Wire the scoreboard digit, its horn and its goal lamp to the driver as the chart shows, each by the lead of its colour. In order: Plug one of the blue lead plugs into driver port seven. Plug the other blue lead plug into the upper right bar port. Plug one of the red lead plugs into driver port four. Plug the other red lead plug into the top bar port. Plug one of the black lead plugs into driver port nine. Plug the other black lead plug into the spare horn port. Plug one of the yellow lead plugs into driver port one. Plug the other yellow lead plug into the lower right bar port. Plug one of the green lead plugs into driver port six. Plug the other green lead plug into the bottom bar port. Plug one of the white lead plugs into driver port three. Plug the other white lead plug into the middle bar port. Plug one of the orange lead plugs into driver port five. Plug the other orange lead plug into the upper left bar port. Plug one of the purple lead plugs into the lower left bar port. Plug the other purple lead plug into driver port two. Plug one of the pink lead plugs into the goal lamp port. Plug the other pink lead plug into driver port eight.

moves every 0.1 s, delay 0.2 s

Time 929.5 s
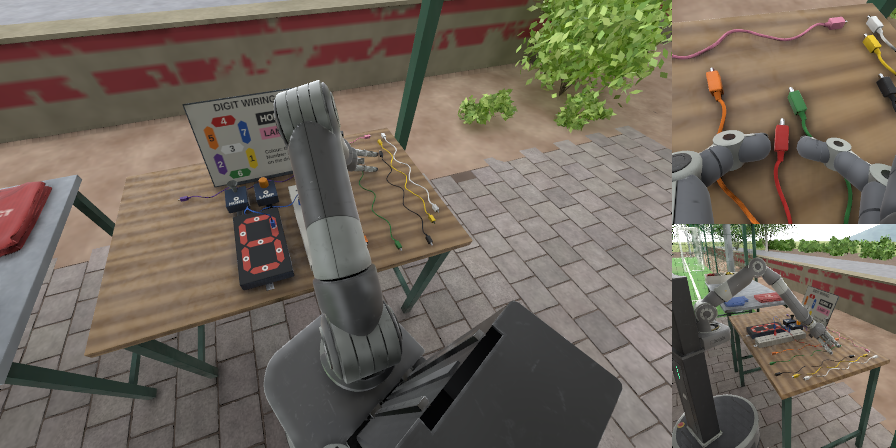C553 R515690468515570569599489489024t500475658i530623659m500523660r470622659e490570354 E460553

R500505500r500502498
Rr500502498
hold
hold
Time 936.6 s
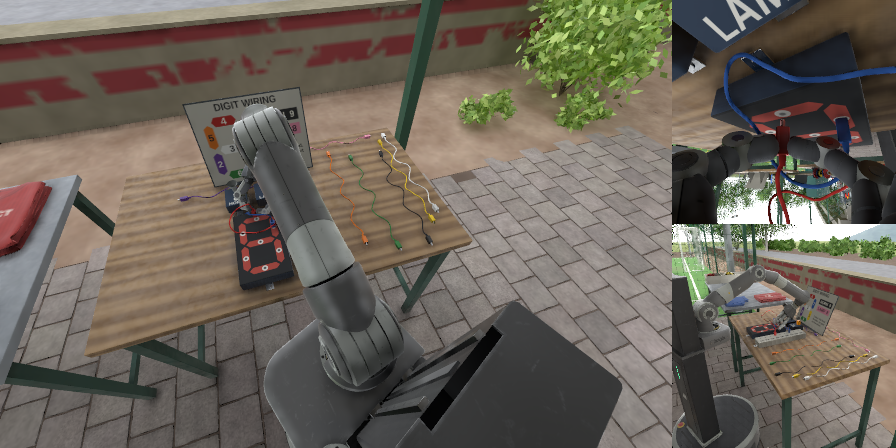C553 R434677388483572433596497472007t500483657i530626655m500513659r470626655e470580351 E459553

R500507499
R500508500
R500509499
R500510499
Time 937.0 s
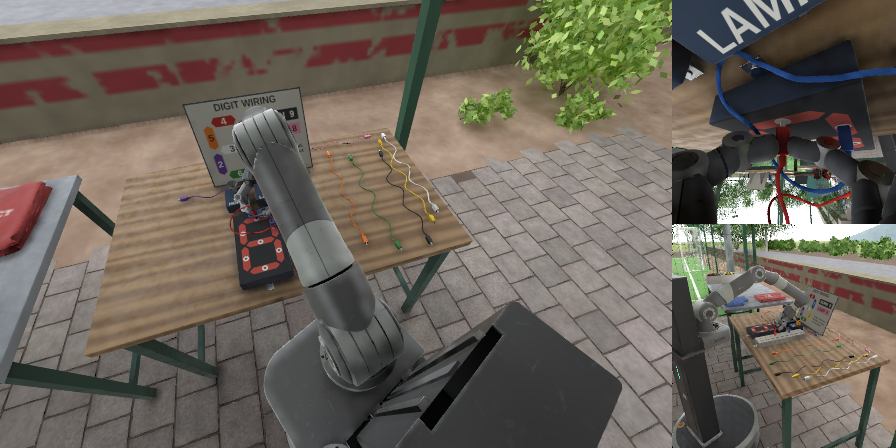C553 R434679388482572433596497472007t500483657i530626655m500513659r470626655e470581352 E459553

R500509498
hold
hold
hold
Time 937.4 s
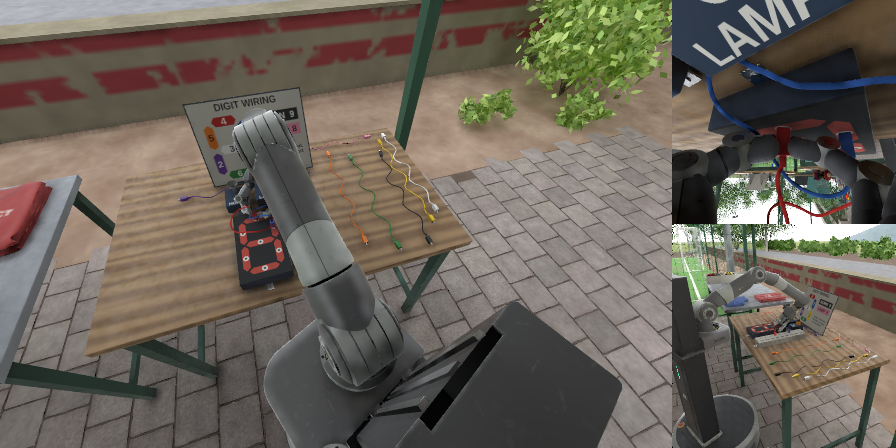C553 R434680388482572433596497472007t500483656i530626655m500514659r470626655e469582352 E459553

R500503499t500502499i500498501m500482489r500498502
R500501500t500490502m500512501
R500500500t500489502i500499501m500514501r500499501
R499498501t500490502i500498502m500516502
R502488506t500493501m500506501
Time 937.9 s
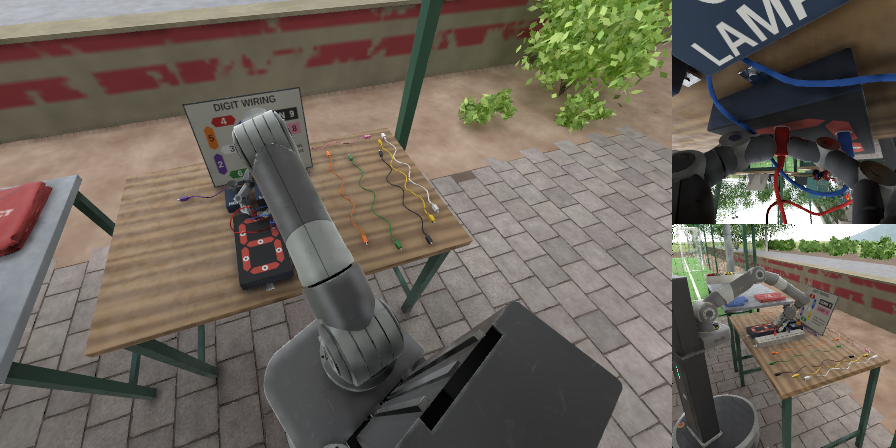C553 R434680388483572433596497472019t500477658i530626655m500519659r470625657e469582352 E459553

R506475512t500498500i500499501m500499500
R514464517500499500500t500502500m500496500
R521458520499498500500t500503500
R532458519499497500500t500503500
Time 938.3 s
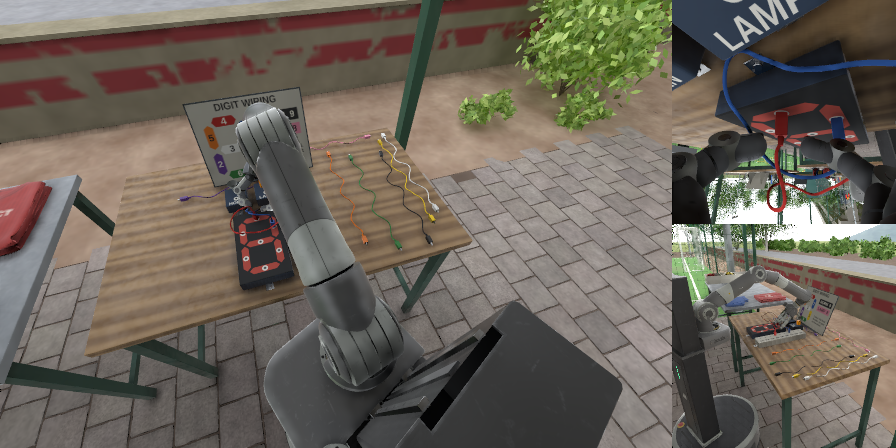C553 R437670393483572433596497473029t500472658i530625657m500525660r470625657e473580353 E459553

R544462516499495499500
R553469511499495499500
R557478506499495499500
R561487500499494499500
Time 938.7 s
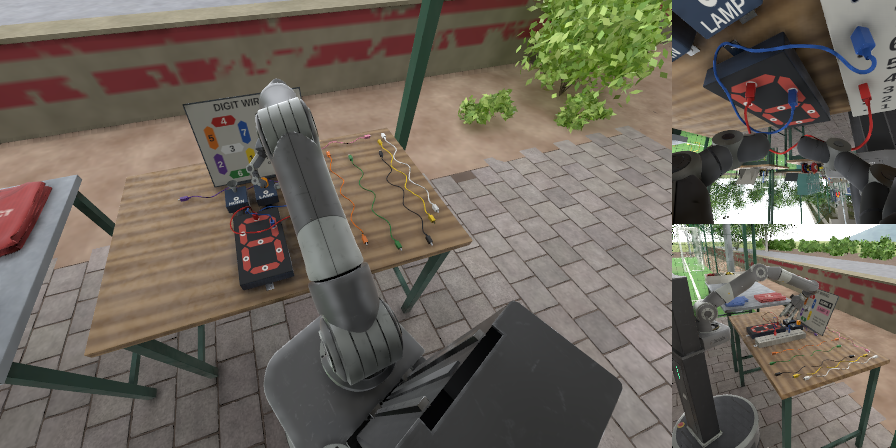C553 R456653400488572432597496478025t500474658i530625657m500523660r470625657e484575355 E459553

R563493497499493499500
R563497495499493499500
R563499494499493499500
R563500493499493498500
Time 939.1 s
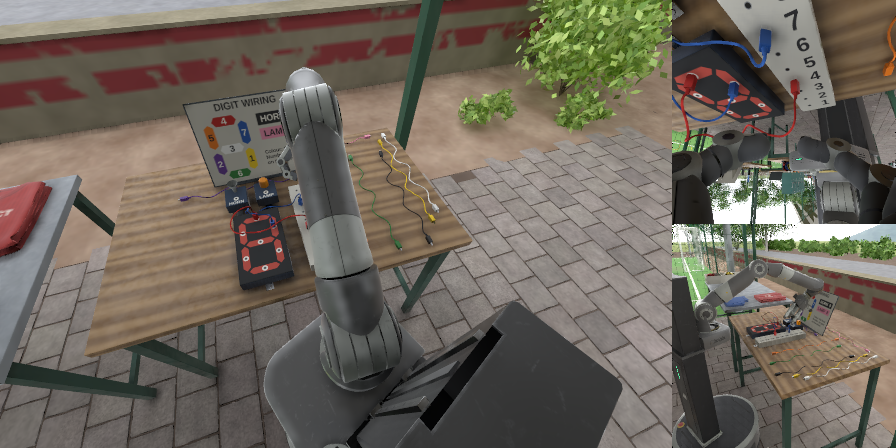C553 R483649399494572431599495487025t500474658i530625657m500523660r470625657e494568354 E459553

R564501493499493498500
R563500494499493499500e523493498
R563500493499493498500e523494498
R563500493500493498500
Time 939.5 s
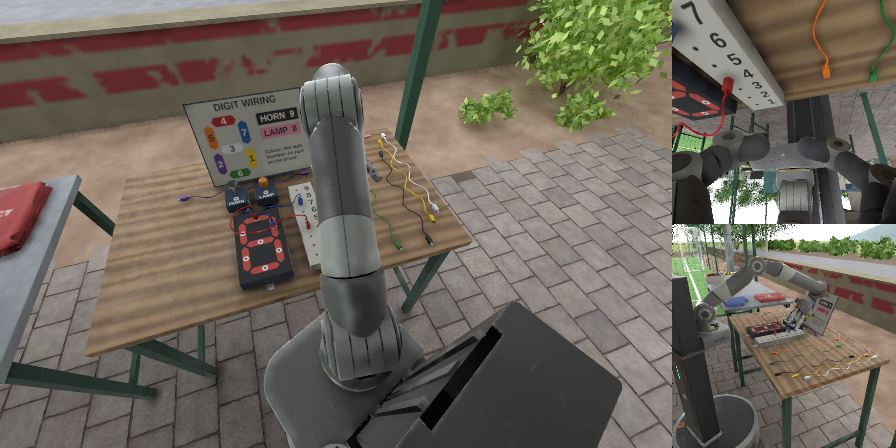C553 R512649396502571430600494497025t500474658i530625657m500523660r470625657e504565353 E460553

R562501493500493498500
R562503493500493499500
R562506492500493499500
R560511489500494498500
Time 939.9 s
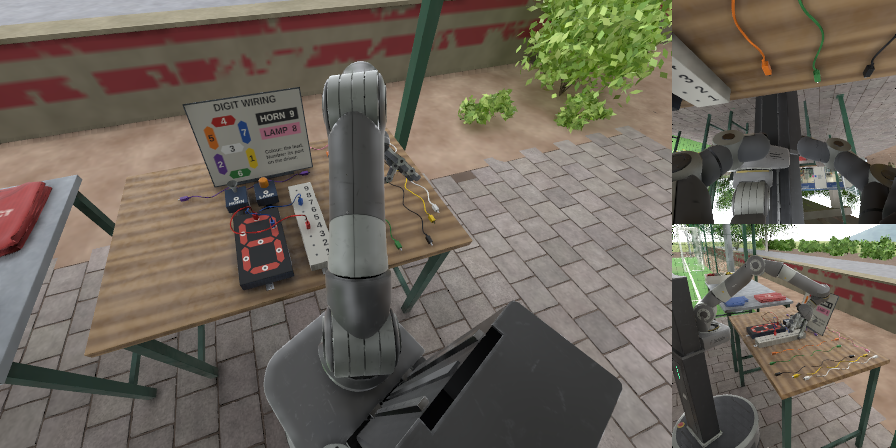C553 R540650393511571430599492507025t500474658i530625657m500523660r470625657e513563352 E459553

R557518486500494498500
R553527484500494498500
R548534482500494499500
R538539481501495499500e518506502
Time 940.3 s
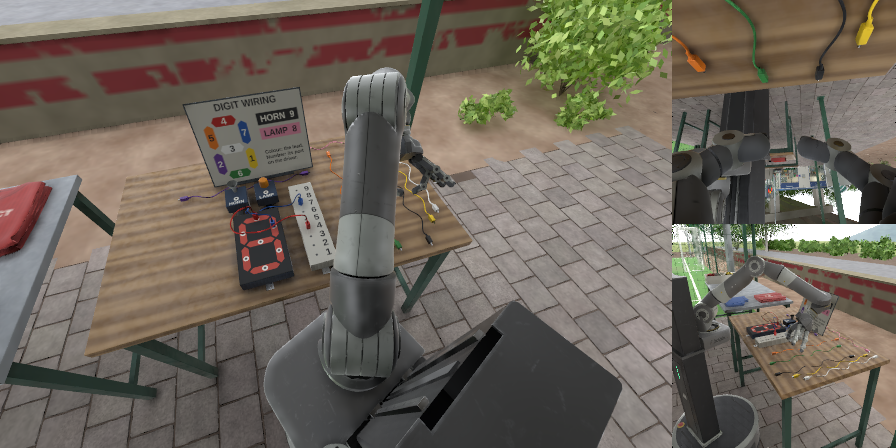C553 R566658387518570431598491516025t500475658i530625657m500523660r470625657e521564352 E460553

R528541481501496499500e515506502
R518539483501496499500e510507503
R512535485501497499500
R507528488
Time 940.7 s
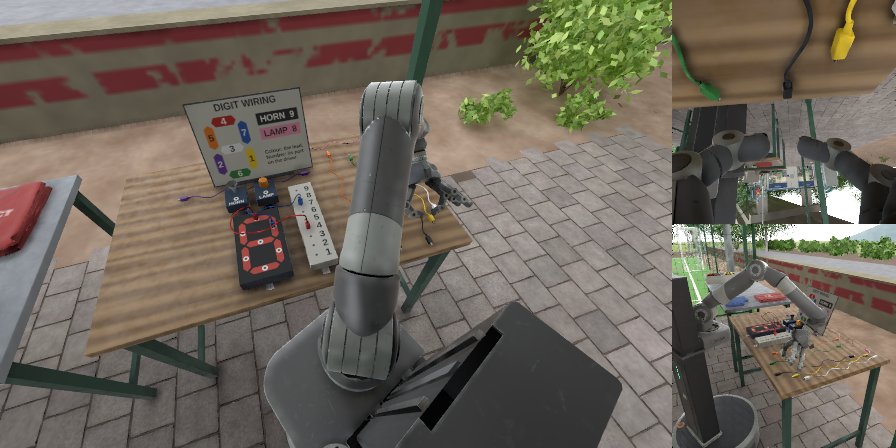C553 R580675378523570432597490522025t500475658i530625657m500523660r470625657e528568354 E459553

R504521491501499499500
R501512495
hold
R500499500
